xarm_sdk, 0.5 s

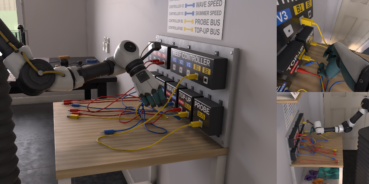R 457 -562 88, 40 -26 -88, -55 -83 0, 10, tips 18 29 106, 18 65 107, 7 44 74, -10 40 66, -21 39 59. Base. Camera -236 -1115 373, 69 67 -26, 70 -72 1
arm.set_servo_cartesian([457.2, -561.8, 88.3, -180.0, -28.7, -33.4])
arm.set_gripper_position(90)
arm.move_thumb(17.7, 29.3, 106.1)
arm.move_index(17.6, 65.0, 107.5)
arm.move_middle(6.6, 43.7, 73.7)
arm.move_ring(-9.7, 40.2, 65.7)
arm.move_little(-21.3, 39.1, 59.2)
base.move(0.0, 0.0, 0.0)

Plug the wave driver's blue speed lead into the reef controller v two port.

arm.set_servo_cartesian([467.1, -571.3, 74.7, -180.4, -29.0, -36.9])
arm.set_gripper_position(88)
arm.move_thumb(17.7, 29.3, 106.2)
arm.move_index(17.6, 64.8, 107.5)
arm.move_middle(6.6, 43.8, 73.8)
arm.move_ring(-9.7, 40.2, 65.8)
arm.move_little(-21.1, 39.1, 59.3)
base.move(0.0, -0.1, 0.0)
